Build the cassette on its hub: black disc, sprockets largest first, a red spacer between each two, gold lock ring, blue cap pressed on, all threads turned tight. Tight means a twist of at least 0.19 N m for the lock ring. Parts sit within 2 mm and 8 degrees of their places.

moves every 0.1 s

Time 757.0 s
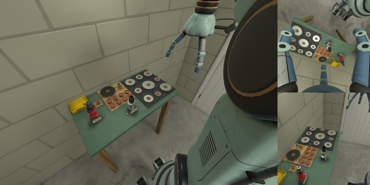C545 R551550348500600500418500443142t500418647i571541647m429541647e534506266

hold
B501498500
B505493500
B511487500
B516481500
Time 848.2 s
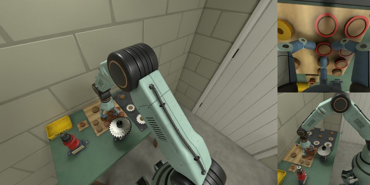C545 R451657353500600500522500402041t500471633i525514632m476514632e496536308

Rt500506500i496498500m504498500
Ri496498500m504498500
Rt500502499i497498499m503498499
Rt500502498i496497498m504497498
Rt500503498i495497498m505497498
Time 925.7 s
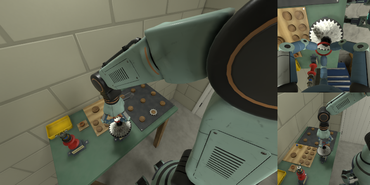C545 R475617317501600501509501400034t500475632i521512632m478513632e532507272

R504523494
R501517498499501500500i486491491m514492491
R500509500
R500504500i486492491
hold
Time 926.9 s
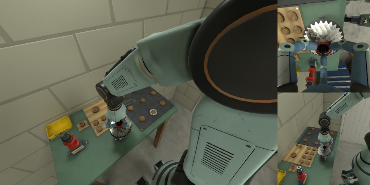C545 R476624316500600499507499400034t500475632i521512632m478513632e529508274

R500503500
hold
hold
hold
R499501499500499500500t500508495i490494494m510494494
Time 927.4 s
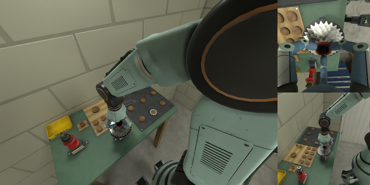C545 R476625316500600499507499400034t500475632i521512632m478513632e528508275

Rt500503498i496498498m504498498
R499500499t500499500i501501500m499501500
R500499500500501500500t500497500i503502500m497502500
R500496500t500495500i505503500m495503500
R500491500t500492503i508505504m492504504
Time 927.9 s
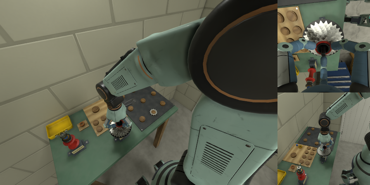C545 R476624316500600499507499400042t500470632i525514632m475515632e529508274

R500485501
R503480503500502500500
R514479511500504500500i502501501
R526484519500505500500
R534496526500506500500
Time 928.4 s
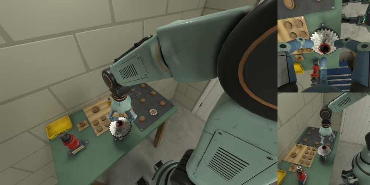C545 R483615322499600499501499400053t500465635i530518636m470517636e534507270

R538510529500506499500
R539519529501506499500t500500501
R538523529501507499500
R537526528501507499500
R535528527501507499500
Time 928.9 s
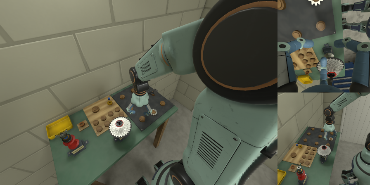C545 R504626338500600499488499401053t500466636i530518636m470517636e532508276

R535530527501507499500
R535531526501506499500
R532531524501506499500
R529530522501506499500
R525528519501505499500
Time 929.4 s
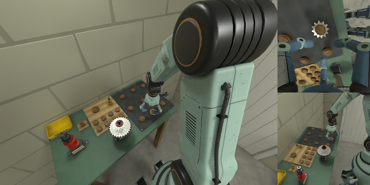C545 R522642351500600499477500403053t500466636i530518636m470517636e530514293

R520525515501504499500
R513521510501503499500
R507516506501502500500
R502508502
hold
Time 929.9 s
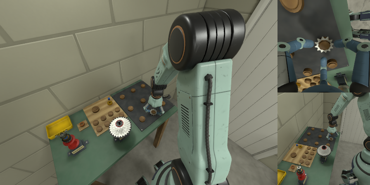C545 R527651355500600500473500404053t500466636i530518636m470517636e530518303

R500500500
R500500500
R500501500
R500504500
R500507499
R500509499
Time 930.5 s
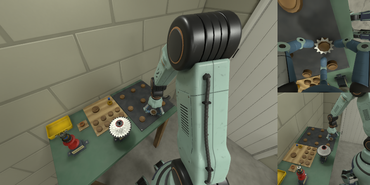C545 R527653354501600500473501404053t500466636i530518636m470517636e530519304

R500510500
R500508500
R500504500
R500502500
hold
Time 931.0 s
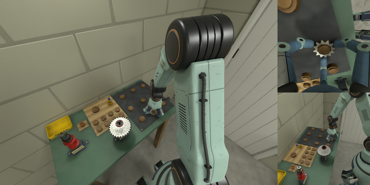C545 R527656355501600500473501404053t500466636i530518636m470517636e530521307

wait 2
Rt500505496i496497496m504498496
hold
Ri496498497m504498497
Rt500499501i499499500m502499500
Rt500500502i497498500m503498500
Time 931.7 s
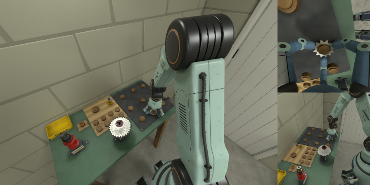C545 R527656355501600500473501404046t500469633i527515633m473515633e530521307

hold
R499497499t500503498i495498498m505498498
R499490499500501500500t500504497
R494482496500502500500t500504496i495498497m505497497
R486476490500503500500t500505497i494497497m505496497
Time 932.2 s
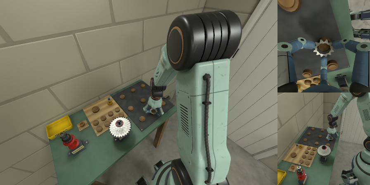C545 R526651354501600501471501404045t500469633i527515633m474515633e530518303

R478471483500503501500i493496497m506495497
R471468479499504501500t500506497i492495496m507495496
R467467476499505501500
R466469475499505501500t500507497i491494495m508494495
R466469474500505501500
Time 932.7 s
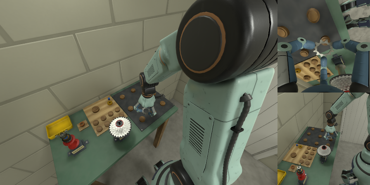C545 R510634342500600501464500407045t500469633i527515633m474515633e530510284

R465469474500505501500t500508497i489494495m510493495
R464470474499505501500t500509496i489493494
R463471473499505502500
R464472473499505502500
R463473472499505502500
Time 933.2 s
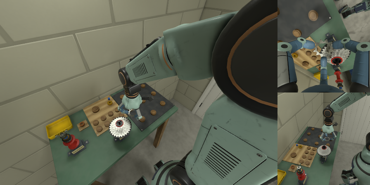C545 R491618328498600501455500411045t500469633i527515633m474515633e535507270

R463481473499505501500
R466494474498505501500i488493494m510492495
R474508481498504502500
R488521491499503501500
R496525497500502501500
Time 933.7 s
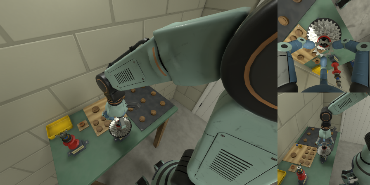C545 R476617317497600500447499415045t500469633i527515633m474515633e534507270

R499520500500501501500
R500512500
R500505500
hold
hold
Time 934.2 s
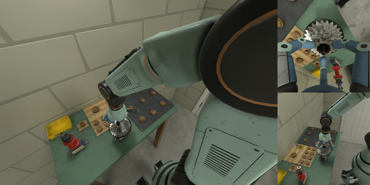C545 R476623316496600500447498415045t500469633i527515633m474515633e531508273

R501501500498504501500
R501501500497507501500
R500501501
R500501501
R499501500i489493494m510491494
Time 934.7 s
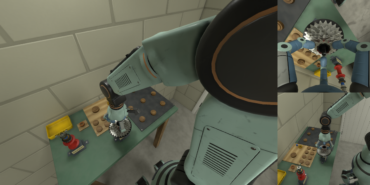C545 R476624317495600498442496419045t500469633i527515633m474515633e530508273

hold
R499500500
R498500500
R499501500500500498500
R499501500500500496500
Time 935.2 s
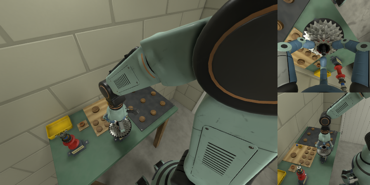C545 R475624317497600498442496419045t500468633i527515633m474514633e529508274

R499501500500501496500
hold
R500500500500500499500
hold
hold
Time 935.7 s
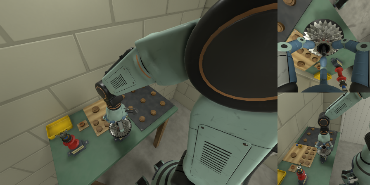C545 R475624317501600498441499419045t500468633i527515633m474514633e528508275

R500500500500499500500t500505498i494496498m505496498
Rt500501500i499500500m501500500
Rt500498503i502501500m498501500
R500499500500501500500t500497504i503502502m497502502
R500496500m497502501
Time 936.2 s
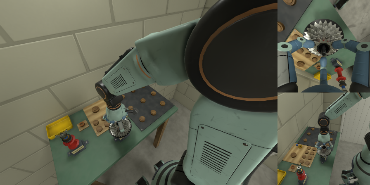C545 R475624316501600498441499419048t500466636i528515633m472515633e528508275

R500492500i503502503m496502503
R500488500t500500499m498502502
R500485500
R500490500
hold
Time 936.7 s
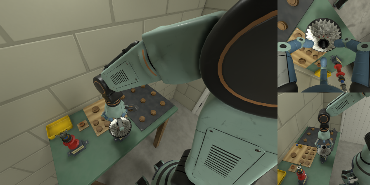C545 R475618317501600498441499419054t500465636i531517636m469518636e531508273

R500500500
hold
R500499501t500502498i497499496m503498496
R496494509i498499499m502499499
R491490518t500507496i492496497m508495497
R485496530t500502499i498499499m502499499
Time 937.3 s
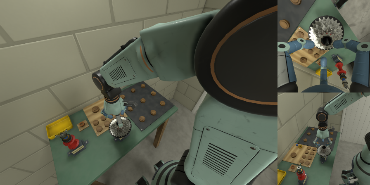C545 R474616320501600498441499419047t500469634i527516634m473516634e529508274

R480506538t500504499i492496496m508496496
R479513542t500497501i503502499m497502499
R479515542501499500500t500498500i503502500
R480518542
R480520541t500499499
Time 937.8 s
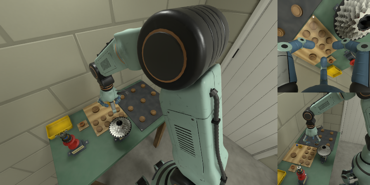C545 R463622343501600498442499419046t500469633i527516632m473516632e514516291

R480522540
R481523539502500501500
R481526538
R481527537
R483529534
